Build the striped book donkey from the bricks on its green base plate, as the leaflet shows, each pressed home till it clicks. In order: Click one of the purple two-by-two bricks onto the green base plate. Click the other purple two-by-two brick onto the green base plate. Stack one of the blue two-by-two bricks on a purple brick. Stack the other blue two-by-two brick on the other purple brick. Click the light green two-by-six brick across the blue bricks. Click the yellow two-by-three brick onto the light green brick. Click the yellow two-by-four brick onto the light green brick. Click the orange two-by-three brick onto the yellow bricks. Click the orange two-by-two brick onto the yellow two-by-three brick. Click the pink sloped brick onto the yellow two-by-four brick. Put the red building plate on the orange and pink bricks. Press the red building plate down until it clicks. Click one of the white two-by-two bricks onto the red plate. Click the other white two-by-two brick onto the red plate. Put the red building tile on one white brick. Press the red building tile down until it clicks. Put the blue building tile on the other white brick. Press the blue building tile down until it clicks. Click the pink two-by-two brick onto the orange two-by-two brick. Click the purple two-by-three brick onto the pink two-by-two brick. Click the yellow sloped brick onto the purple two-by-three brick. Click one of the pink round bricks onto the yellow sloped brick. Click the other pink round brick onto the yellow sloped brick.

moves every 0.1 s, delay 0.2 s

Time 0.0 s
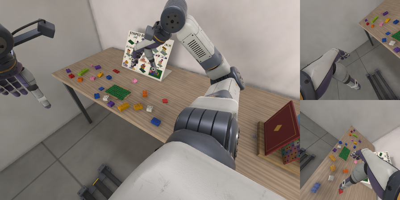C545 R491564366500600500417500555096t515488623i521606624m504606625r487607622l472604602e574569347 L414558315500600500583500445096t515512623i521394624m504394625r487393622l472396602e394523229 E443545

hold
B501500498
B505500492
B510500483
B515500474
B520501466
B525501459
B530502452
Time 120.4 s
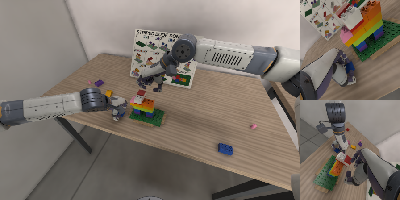C545 R505581348498600501405497532012t517527605i518566605m506543571r490540563l479539557e603538305 L461615346500600500460500408015t517475606i517433608m506456565r490459558l479460552e375558289 E498546

R562499488t500496501i499504502r500500502e541508460 L515445499498530499500
R562500487499500499500r500500501l500500501 L518450498498534499500m500500499r499499499l500499499
R562502487r500500501 L521458498498536498500
R562504488 L522465498498536498500
R562506488 L523473498498536498500
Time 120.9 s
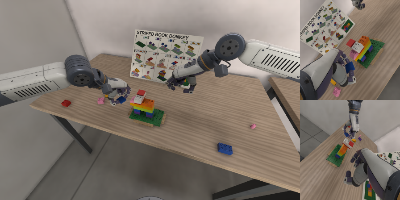C545 R533580342498600501405498532018t517523606i517570608m506543574r490540565l479539559e624542284 L467590345501600498424499435016t517475606i517433608m507455563r490458556l478458551e377547291 E498546

R562506488 L523478498498536499500
R562507488 L522484497497536499500
R561508488499500499500 L521489497497536500500e533501526
R561509488 L519498498498535500500e534503524
R560511488 L516506499499531500500e533504521
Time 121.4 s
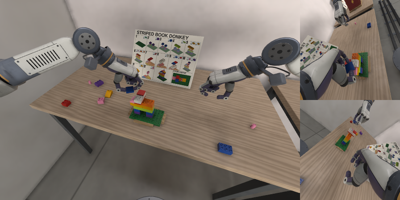C545 R569584334498600501405498532018t517523606i517570608m506543574r490540566l478539559e635548261 L480578343500600493400500500016t517475606i517433608m507455563r490457556l478458551e391547304 E498546

R561514488500500499500 L510516499499521500500
R558516489 L505520500499511500500
R554519489 L501520500
R546521490499500499500 L500514500
R533523493 L500508500
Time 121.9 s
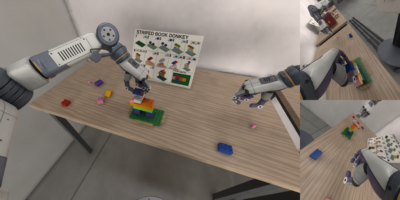C545 R599590328499600501405499532018t517523606i517570608m506543574r490540566l478539559e638551244 L485584342498600491405500532016t517475606i517433608m507455563r490457556l478458551e401551310 E498546

R521522496 L500506500
R509514499 L500505500
R503506499500500499500
hold
hold
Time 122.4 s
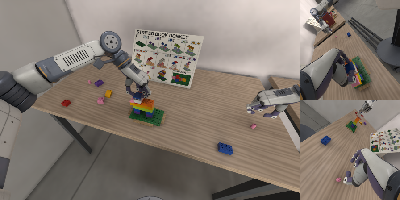C545 R609599326500600500405500532018t517523606i517570608m506543574r490540566l478539559e638551241 L485587342497600491405500532016t517475606i517433608m507455563r490457556l478458551e401553309 E498546

hold
L499501503496501500500
L499502505493501500500
L500503504494501500500
Lt498496498r500499500
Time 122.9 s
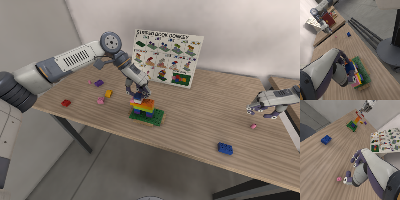C545 R609599326500600500405500532018t517523606i517570608m506543574r490540566l478539559e638551241 L484588343497599487406502533016t517475606i517433608m507455563r490457556l478458551e403553310 E498546

L500501500
L500501500
L500503500
L500504500
L500504500
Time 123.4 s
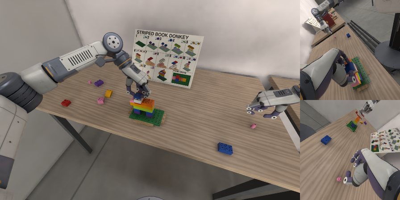C545 R609599326500600500405500532018t517523606i517570608m506543574r490540566l478539559e638551241 L484588344497599485406503533016t516475607i517433608m507455563r490457556l478458551e403554311 E498546

L500505500
hold
hold
hold
hold
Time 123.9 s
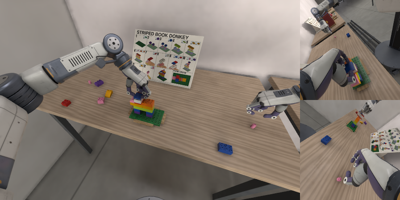C545 R609599326500600500405500532018t517523606i517570608m506543574r490540566l478539559e638551241 L485589344497599485406503533016t516475606i517432607m507455563r490457556l478458551e403554311 E498546

hold
L500502499
hold
hold
L500503499
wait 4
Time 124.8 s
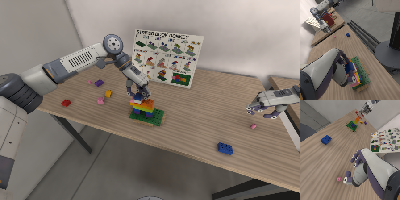C545 R609599326500600500405500532018t517523606i517570608m506543574r490540566l478539559e638551241 L485590343497599485406503533016t516475606i517433607m507455563r490457556l478458551e403555311 E498546

L500500500t500498499i500504499
Lt501500500i500501500
L500499500t500502500i500498500
L500498500t499505501i499496500
L500496500t499505500i500495500
L499494500501500500500m500500502r500501501l500501501
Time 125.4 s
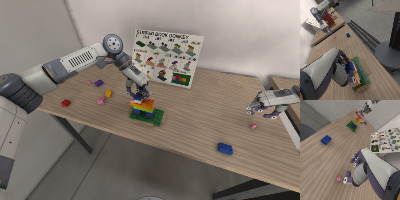C545 R609599326500600500405500532018t517523606i517570608m506543574r490540566l478539559e638551241 L485589343497599485406503533020t516478607i517430608m507455563r490457556l478458551e403555311 E498546

L496493501509500499500i500498500m500501506r500501502l500500503
L492494503515500497500t501500500r500502506l500501503e481493490
L488496506512500497500m500500506r500501504l501502506
L487500508m500500506r500501507l501501503
L492506506501500500500r500501505l500500503
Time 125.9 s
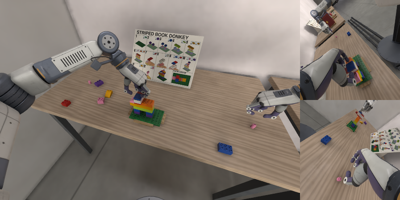C545 R609599326500600500405500532018t517523606i517570608m506543574r490540566l478539559e638551241 L481587346500600500406500534023t516480607i517427608m507456570r490459561l478460556e398553308 E498546

L497508503r500501503l500500502
L500509500r500500502
L499510500r500500501
L499512500i499498502
L499513501l501501501
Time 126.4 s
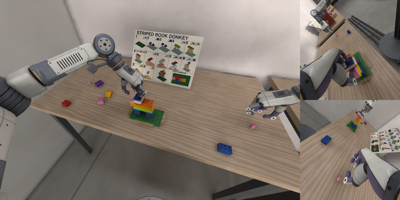C545 R609599326500600500405500532018t517523606i517570608m506543574r490540566l478539559e638551241 L480590347501600500406501534023t516480607i517428605m506456574r490460566l478460559e397555307 E498546

L499512500
Li499497505
Li499496505
Li499495506
Li498495506
L499502501t499505501i497488507
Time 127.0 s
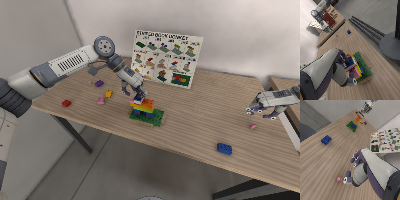C545 R609599326500600500405500532018t517523606i517570608m506543574r490540566l478539559e638551241 L480591347502600500406502534023t516480607i517428605m506456574r490460566l479461559e396556307 E498546

L500487500500500501500i497486507
L501477500500500500500i497486505e500486501
L502474500t500501500i499495500
L501481499i501504497
L500490499i501507497
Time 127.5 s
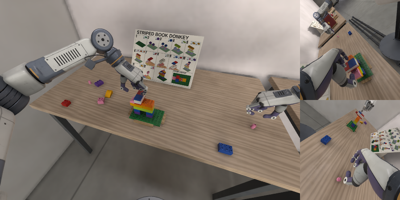C545 R609599326500600500405500532018t517523606i517570608m506543574r490540566l478539559e638551241 L480582346502600500406502534034t516485608i514414611m506456574r490460566l479461559e397551307 E498546

hold
hold
hold
hold
Lt501502504i500497505m499500505
Lt503509512i502489514m499498521
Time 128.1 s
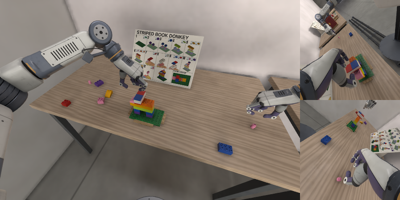C545 R609599326500600500405500532018t517523606i517570608m506543574r490540566l478539559e638551241 L480580346501600500406501534031t516485608i516421609m506456574r490460566l479461559e397550307 E498546

Lt500517515i504479515m498478542
Lt497523511i505479509m500445544
Lt499517504i505490503m501447527
Lt500510500i505497500m502465508
Lt500504499i503498500m501483500
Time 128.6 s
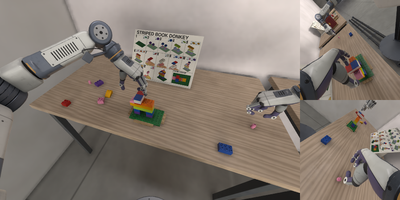C545 R609599326500600500405500532018t517523606i517570608m506543574r490540566l478539559e638551241 L480580346501600500406501534090t515509624i521396625m505410626r490460566l479461559e397550307 E498546

hold
L498499501t499495501i500505500m500506499
L490493505500497500500t499484502i500514501m500511500
L478487510500493500500t500484501i500514501m500511500
L463491516500490500500t500488500i500512500m500512500
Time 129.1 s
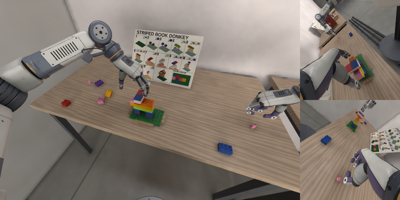C545 R609599326500600500405500532018t517523606i517570608m506543574r490540566l478539559e638551241 L478579347501600500405501532088t515506624i523403625m506403625r490460566l479461559e396549307 E498546

L451500521500488500500t500491500i500511500m500512500e476499483
L445510523500488501500t500489500i500511500m500512500e476502482
L445515524500488501500t500495500i500504500m500505500e479505483
L447522523500489501500t500497500i500504500m500505500e482508485
L448527522500489501500t500497500
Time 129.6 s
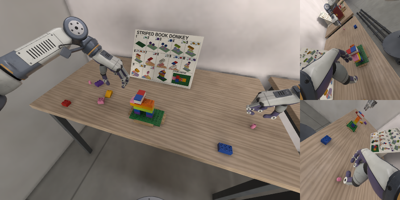C545 R609599326500600500405500532018t517523606i517570608m506543574r490540566l478539559e638551241 L455580357501600500401501513053t515487625i523420626m506419626r490460566l479461559e386550299 E498546

L451533521500489501500t500498500r500500499
L456538519500489500500t500498500r500500499
L465544515500491500500r500499500
L476545510500493501500r500500501
L488540505e499514497
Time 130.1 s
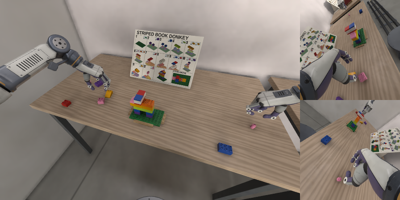C545 R609599326500600500405500532018t517523606i517570608m506543574r490540566l478539559e638551241 L430601368501600500400501493048t515485625i523422626m506422626r490460566l479461559e380558294 E498546

L496530502e500507499
L500517500e500504499
hold
hold
hold
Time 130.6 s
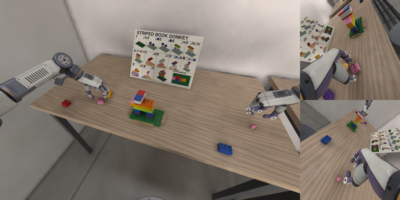C545 R609599326500600500405500532018t517523606i517570608m506543574r490540566l478539559e638551241 L428611369500600500400500491048t515485625i523422626m506422626r490460567l479461559e380562293 E498546

hold
L503505500t500495500i500505500m500506500
L505510499
L504514499t500495500i500506500m500506500
L501514499t500495500i500506500m500506500
L500510500t500495500i500506500m500506500
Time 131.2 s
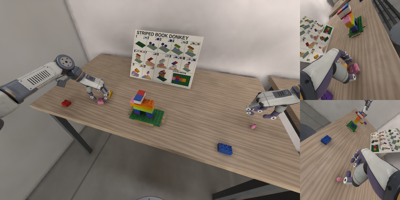C545 R609599326500600500405500532018t517523606i517570608m506543574r490540566l478539559e638551241 L429615369500600500400500491038t515481625i523427626m506428626r490460567l479461559e380564293 E498546

L500504500t500495500i500506500m500506500
Lt500495500i500506500m500506500
Lt500494499i500503499m500503499r500500499
Lt501482495i499508497m500507496r500500497l500499498
L500498500t503470490i498513496m500512494l501500497
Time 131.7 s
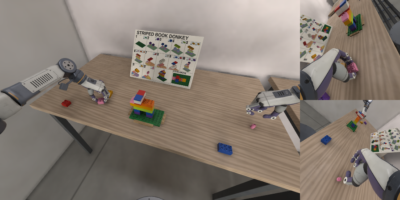C545 R609599326500600500405500532018t517523606i517570608m506543574r490540566l478539559e638551241 L429617369500600500400500491028t515477625i524434626m506434626r490460566l479461559e381565293 E498546

L501485500t503468488i498515495m499515493r500500497l501500497
L502470499500499500500t503468489i498517495m499516494r500500497l501500498
L508456497500495500500r500500497l500500498
L515450494500490500500r500500497l500500498e492478495
L526449491500486500500t503468488r500500497l500500498e492477494
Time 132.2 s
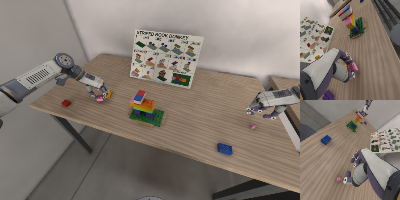C545 R609599326500600500405500532018t517523606i517570608m506543574r490540566l478539559e638551241 L431604368500600500401500486025t515475625i524434626m506434625r490460561l479461555e379561293 E498546

L535452488500482500500e493477494
L544460485500479500500r500499497l500499498e496480496
L548467483500478500500e500481500
L553474481500477499500e505481505
L555479481500476499500r500499499l500499499e510478509
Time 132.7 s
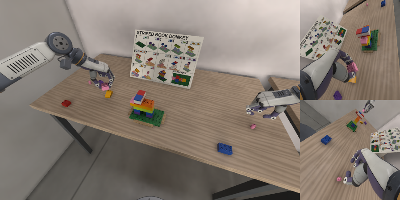C545 R609599326500600500405500532018t517523606i517570608m506543574r490540566l478539559e638551241 L449584362499600500410499457025t515475624i524434626m506434625r490459558l479460552e377550291 E498546

L557485480500475499500
L558490480500475500500
L558495480500475499500r499499499l500499499
L557501480500474499500
L553507481500474499500
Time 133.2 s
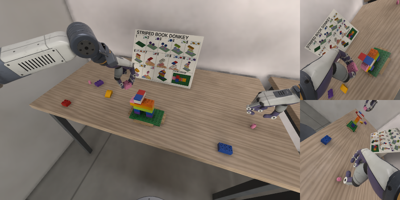C545 R609599326500600500405500532018t517523606i517570608m506543574r490540566l478539559e638551241 L481576350500600500440500420025t515475624i524434626m506434625r490458556l478458551e387538299 E498546

L546513484500475499500
L530519489500483500500e535495518
L515522495500491500500
L504518498
L501513499
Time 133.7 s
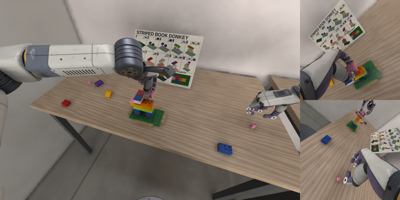C545 R609599326500600500405500532018t517523606i517570608m506543574r490540566l478539559e638551241 L497584344500600501467500406025t515475624i524434626m506434625r490458556l478458551e406535310 E498546

L500508500
L500506500
L500504500
L500503500
hold
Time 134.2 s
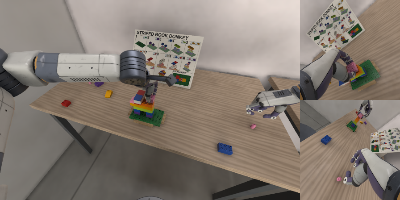C545 R609599326500600500405500532018t517523606i517570608m506543574r490540566l478539559e638551241 L498589344500600500467500406025t515475624i524434626m506434625r490458556l478458551e406537311 E498546

hold
hold
L498502500500500499500
L497505500500500498500
L497506500500501498500
L499506500
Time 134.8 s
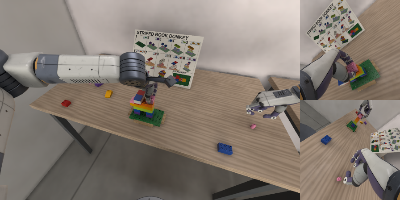C545 R609599326500600500405500532018t517523606i517570608m506543574r490540566l478539559e638551241 L497590344502600500467501406025t515475624i524434626m506434625r490458556l478458551e405538311 E498546

L500507501
L500509500
L500511500
L500513500
L500511500
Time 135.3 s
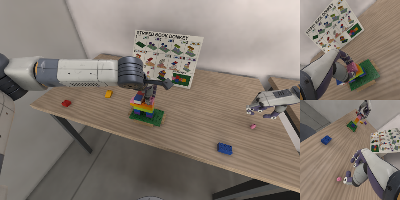C545 R609599326500600500405500532018t517523606i517570608m506543574r490540566l478539559e638551241 L497592344503600501466502406025t515475624i524434626m506435625r490458556l478458551e405541311 E498546

hold
hold
L500505500t502476492i499512496m500512495r500499500
L500501500500500500500t501491498i500504499m500504499
L500500500t500501500i500499500m500499500r500501500
L500498500t500503500i500497500m500497500r500501500
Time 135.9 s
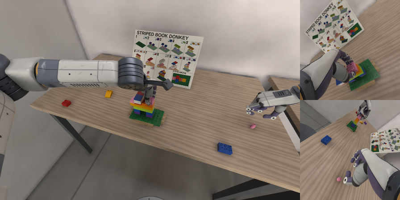C545 R609599326500600500405500532018t517523606i517570608m506543574r490540566l478539559e638551241 L497592344503600501466502406026t515476624i524434625m506434625r490457556l478458551e405540311 E498546

L499486501t500504500i499495500m500495500e499489498
L495472504500498500500t500510500i500487500m500488500r500500503l501502504e498482496
R500500500 L481467514500490500500t500508500i500490500m500490500r500501503l500501503e491480492
L466472525500482500500t500504500m500494500r500501507l501502506
L455482533500478501500l500501503
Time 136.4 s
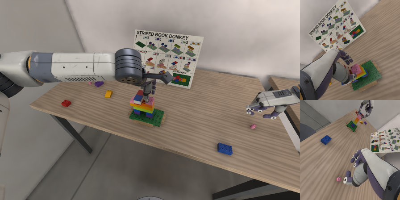C545 R609599326500600500405500532018t517523606i517570608m506543574r490540566l478539559e638551241 L492582348502600502475502403049t515486624i524421626m506422625r490459559l478459554e403535309 E498546

L451490536499478501500t500499500i500501500l500500503
L449496537499479501500r500500502l500500502
L449500537500480500500r500500502e487501492
L450503537500480500500r500500502e489501493
L449505537500480501500l501500501e493503496
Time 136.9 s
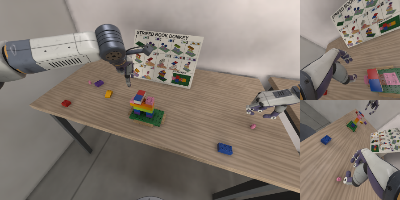C545 R609599326500600500405500532018t517523606i517570608m506543574r490540566l478539559e638551241 L469578365502600501509501400048t515485624i524422626m506422625r490460565l478460558e395534304 E498546

L450508537500481501500e496507499
L450510537500481501500e498507500
L450513537500481501500e502507503
L451515537500481501500e505508505
L452518536500480500500e509510508
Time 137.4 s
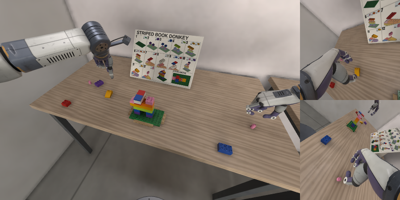C545 R609599326500600500405500532018t517523606i517570608m506543574r490540566l478539559e638551241 L440583386500600500546500411048t515485624i524422626m506422625r490460566l479460559e393537303 E498546

L453522535500480500500e512511509
L455527534500480501500
L458532532501481501500
L466538526501483501500
L475542519500486501500
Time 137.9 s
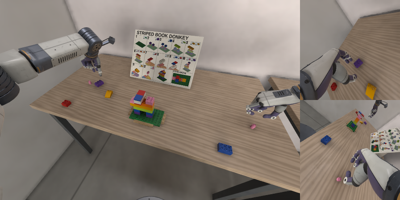C545 R609599326500600500405500532018t517523606i517570608m506543574r490540566l478539559e638551241 L417596403500600500574500433048t515485624i524422626m506422625r490460566l479460559e401543309 E498546

L488539511500492500500
L497531504
L500518501
hold
hold
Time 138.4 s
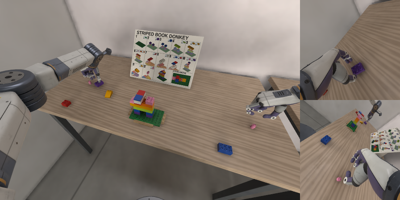C545 R609599326500600500405500532018t517523606i517570608m506543574r490540566l478539559e638551241 L412611407501600499580499440048t515485624i524422626m506422625r490460566l479460559e408553313 E498546

hold
hold
L502505499t500495500i500506500m500505500
L504510498
L503515499t500495500i500506500m500505500
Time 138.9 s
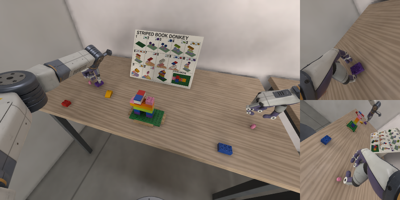C545 R609599326500600500405500532018t517523606i517570608m506543574r490540566l478539559e638551241 L412613407500600500580500440043t515482624i524425626m506424626r490460566l479460559e408554313 E498546

L501515500t500496500i500506500m500505500
L500510500t500496500i500506500m500505500
Lt500496500i500506500m500505500
Lt500496500i500506500m500505500
Lt499500500i500501500m500505500
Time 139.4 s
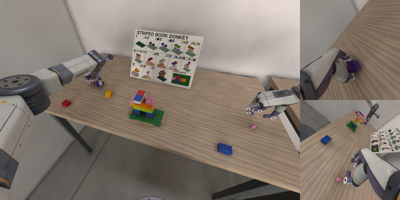C545 R609599326500600500405500532018t517523606i517570608m506543574r490540566l478539559e638551241 L413617407500600500580500440030t515477625i524433626m506431625r490460566l479460559e408556313 E498546

Lm500503500
L501497500t501487497i499508498m500505498r500500499e500495500
L502484499t502474493i498514496m499509496r500500497l500500498e497487498
L506468496500502501500t504466488i498517494m499514493
L517456488500509500500r500500497l501500497
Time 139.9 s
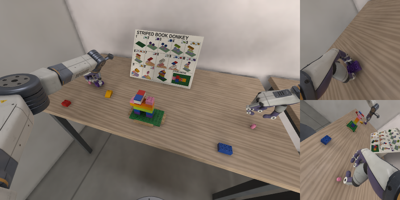C545 R609599326500600500405500532018t517523606i517570608m506543574r490540566l478539559e638551241 L413615407500600500580500440027t515477624i524435626m506435625r490460565l479460559e408554313 E498546

L528454479500516500500i497518494m500514494r500500497
L538457471500519500500l501499498
L545463467500520500500r500500497l500500498e479476485
L549468464499521500500
L551472463499521500500r500499497l500500498
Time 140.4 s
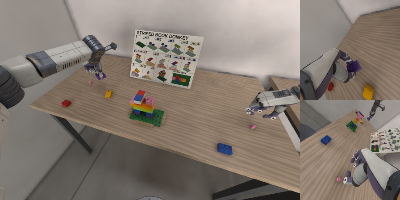C545 R609599326500600500405500532018t517523606i517570608m506543574r490540566l478539559e638551241 L431591394500600501559501420025t515475624i523435626m507435625r490460560l479460554e397542307 E498546

L551477462499520499500
L553479462499520499500
L553482461499521500500r500499498l500499498e502488499
L555483461499521500500e506486501
L555486461499521500500
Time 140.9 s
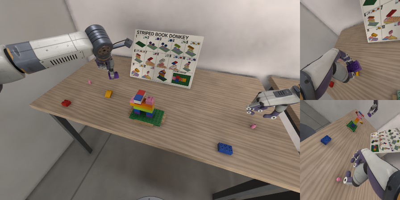C545 R609599326500600500405500532018t517523606i517570608m506543574r490540566l478539559e638551241 L455581376500600500531501405025t515475624i523435626m507435625r490459557l479460552e394535304 E498546

L555488460499521499500r499499499l500499499
L554490461499521499500
L554493460500523499500e517493508
L552498462500523500500e519495509
L547503466500522500500e518499509
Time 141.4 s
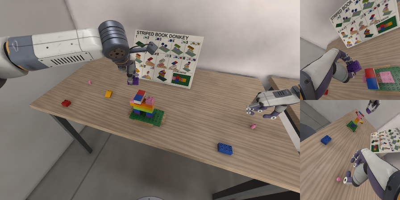C545 R609599326500600500405500532018t517523606i517570608m506543574r490540566l478539559e638551241 L485575353500600501488501401025t515475624i523435626m507435625r490457556l478458551e401531307 E498546

L534512476499517500500e513505508
L518519487499510499500
L506518495499504499500
L502513498
L500508500
